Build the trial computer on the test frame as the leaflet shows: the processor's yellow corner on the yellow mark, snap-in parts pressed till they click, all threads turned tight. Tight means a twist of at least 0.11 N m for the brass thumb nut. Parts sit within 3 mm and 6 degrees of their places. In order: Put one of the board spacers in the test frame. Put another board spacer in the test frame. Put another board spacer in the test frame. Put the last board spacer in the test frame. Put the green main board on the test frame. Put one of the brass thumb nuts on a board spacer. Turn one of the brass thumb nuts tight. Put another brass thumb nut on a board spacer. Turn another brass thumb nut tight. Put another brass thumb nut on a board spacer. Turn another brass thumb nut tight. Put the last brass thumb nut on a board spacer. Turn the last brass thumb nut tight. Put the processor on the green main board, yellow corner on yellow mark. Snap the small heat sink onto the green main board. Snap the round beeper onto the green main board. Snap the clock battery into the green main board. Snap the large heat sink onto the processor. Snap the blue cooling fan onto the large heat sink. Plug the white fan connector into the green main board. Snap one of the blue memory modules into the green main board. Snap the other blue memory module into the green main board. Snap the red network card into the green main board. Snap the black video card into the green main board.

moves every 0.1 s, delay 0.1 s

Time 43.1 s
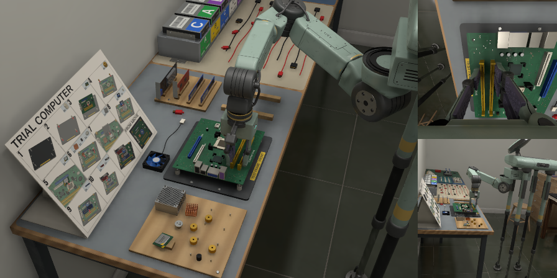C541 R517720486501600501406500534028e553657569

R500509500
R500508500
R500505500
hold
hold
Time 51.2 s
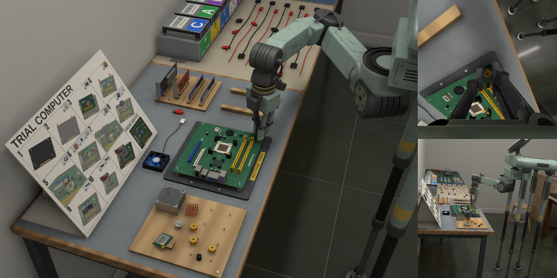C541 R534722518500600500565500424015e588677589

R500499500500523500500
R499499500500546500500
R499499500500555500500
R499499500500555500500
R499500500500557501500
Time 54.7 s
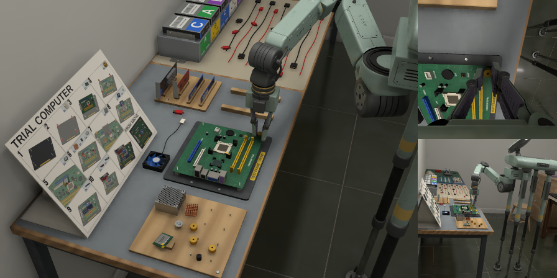C541 R534722517500600500595500469019e594646584

hold
R501499500
R500493500
R500487500500495500500
R500490500500475500500
R500497500500454500500
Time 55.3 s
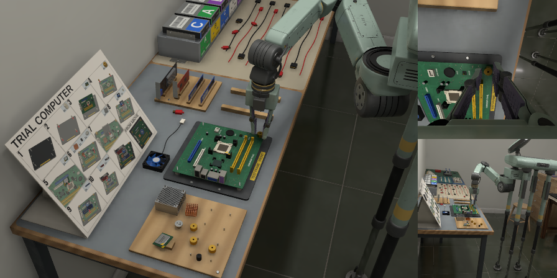C541 R534718517500600500597500476023e595646584

R500500500500443500500e494526508
R500500499500440500500
R500500499500439500500
R500500500500439500500
R501501500500439500500e494525504
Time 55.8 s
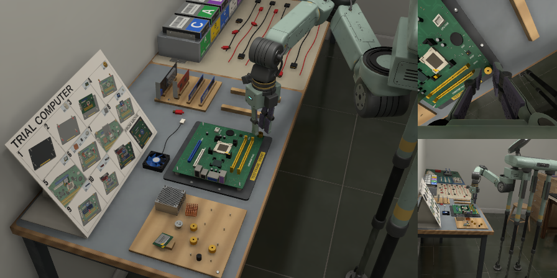C541 R534718517500600500570500572023e592659587

R500500500500439500500
R500500500500440500500
R500500500500440500500
R501500500500440500500
R500500500500439500500e499503500
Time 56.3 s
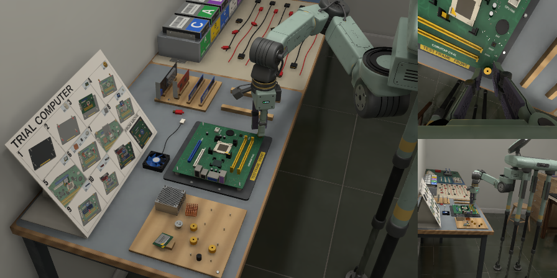C541 R534718517500600500468500595023e589670588

R500501500500439500500
R500500500500439500500e499499499
R500500500500439500500e501497500
R500500501500440500500
R501500501500439500500e501498499
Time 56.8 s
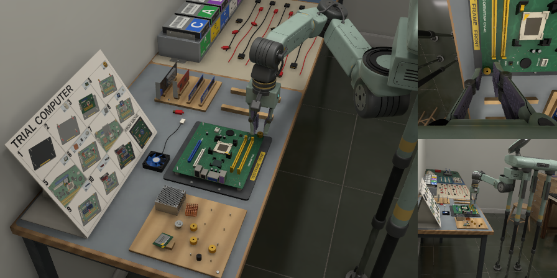C541 R534718517500600500401500514023e589670588

R500500500500440500500
R500500500500439500500e500499500
R499500500500440500500e501495500
R500500501500441500500
R500500500500440500500e501497500
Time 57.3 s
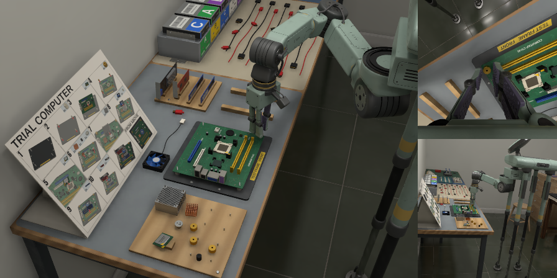C541 R534718517500600500442500418023e589670588

R499500500500440500500
R500500500501441500500e496507500
R500500500500441500500
R500501500500443500500
R500507500500463500500
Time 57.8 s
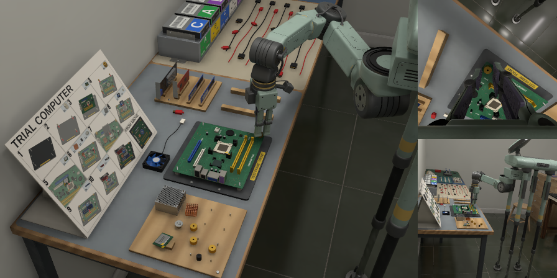C541 R534718518500600500545500411023e588675588

R500513500500485500500
R500510500
R500504500
hold
hold
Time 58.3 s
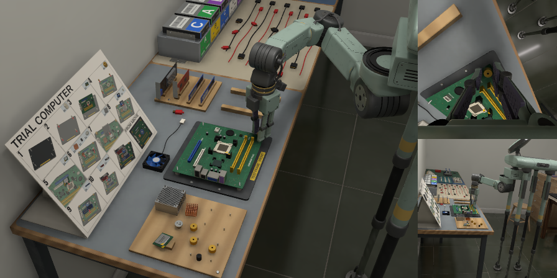C541 R534722518500600500564500423023e588678589

R500500500500500500478
hold
hold
hold
hold
hold
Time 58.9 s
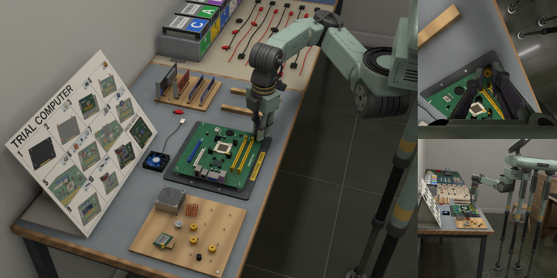C541 R534722517500600500564500423016e588678589

hold
hold
R500500500500513500500
R500500500500536500500
R500500500500554500500
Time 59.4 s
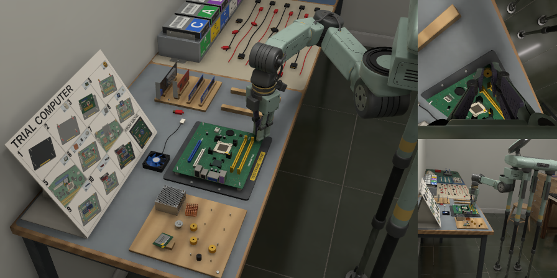C541 R534722517500600500552500415015e588676589

R500500500500559500500
R500500500500561500500
R500500500500561500500
R500500499500561500500
R500500499500560500500
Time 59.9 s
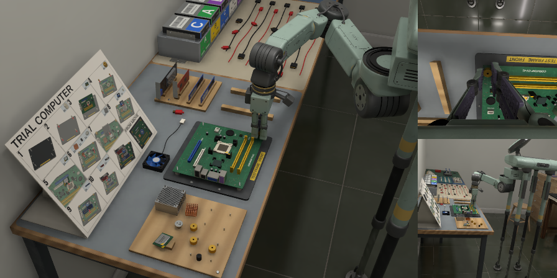C541 R534722518500600500450500413015e591668588

R500500499500560500500
R500500499500560500500
R499500499500561500500
R499500499500561500500
R499500499500560500500
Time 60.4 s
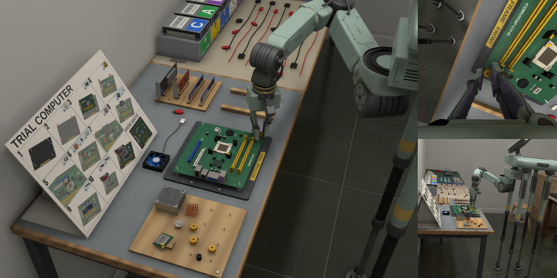C541 R535722518500600500400500505015e593657587

R499500499500561500500
R499500499500560500500
R498500499500561500500e499492497
R498500499500561500500e499497499
R498500499500560500500e497505501
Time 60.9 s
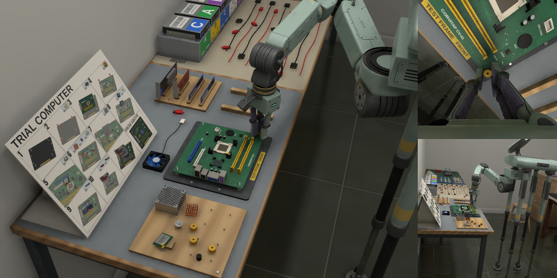C541 R535722517500600500450500586015e594650585

R498500500500561500500e498500499
R498500500501560500500e497503501
R498500500501560501500e499500500
R498500500501561501500e500499500
R498500501501559501500e500501501
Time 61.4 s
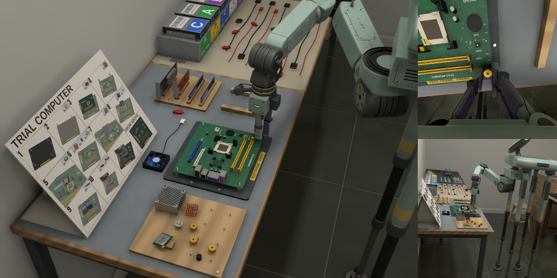C541 R534722517500600500562500578015e593650585

R499500501500560500500e501497499
R499500501500560500500e499502500
R499500501501561500500e500497499
R499500501501548500500
R499500501501524500500
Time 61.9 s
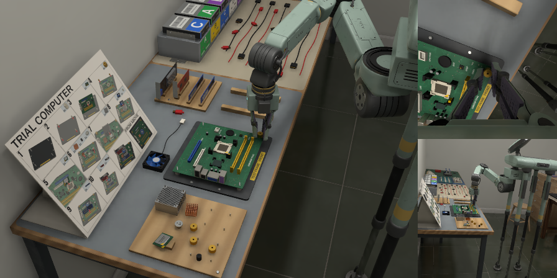C541 R534722517500600500598500482015e594649584

hold
hold
R500500500500500500510
R500500500500500500508
hold
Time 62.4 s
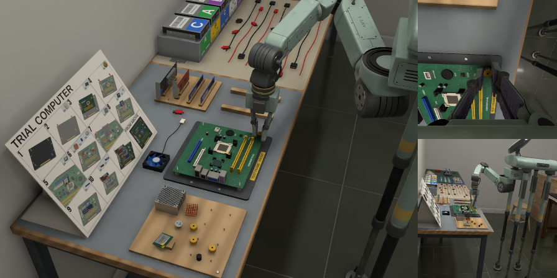C541 R534722517500600500595500470019e594648584

hold
R500499500
R500493500
R499487500500496500500
R500489500500475500500
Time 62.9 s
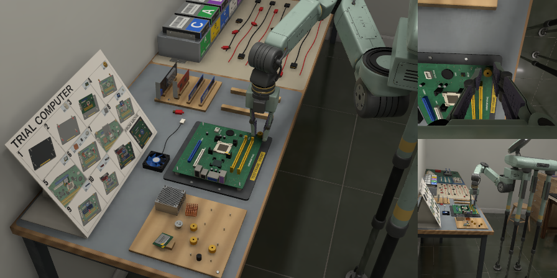C541 R534720517500600500596500470024e594647584

R500496500500453500500e496520507
R500500500500442500500e493527508
R500500500500440500500
R500500500500440500500
R500501499500440500500
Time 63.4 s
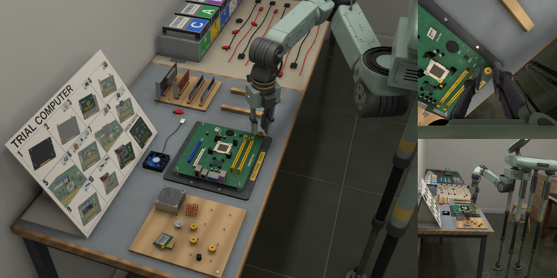C541 R534718517500600500584500555024e592658587

R500501499500439500500e492525503
R500500500500440500500
R500500500500439500500
R500500500500439500500
R501500500500439500500e498507500
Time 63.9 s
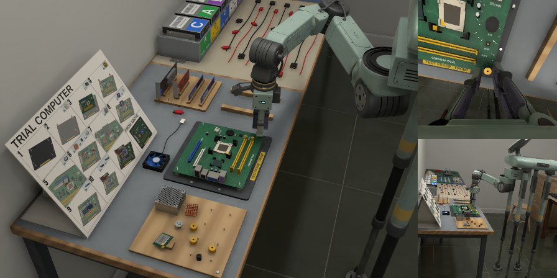C541 R534718517500600500489500599024e589670588

R501500500500439500500e501499500
R501500501500439500500
R500500501500440500500e500499499
R500500500500439500500
R500500500500441500500e500496499
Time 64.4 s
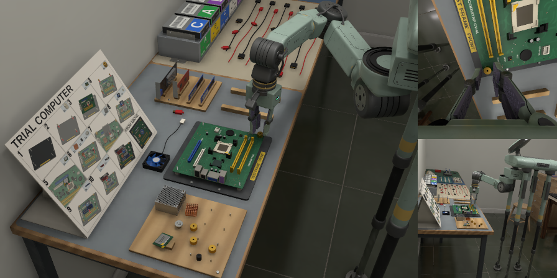C541 R534718517500600500406500535024e589671588

R500501500500441500500e500496499
R500500501500440500500
R500500500500439500500e500497499
R500500500500440500500
R500500500500440500500e500497499
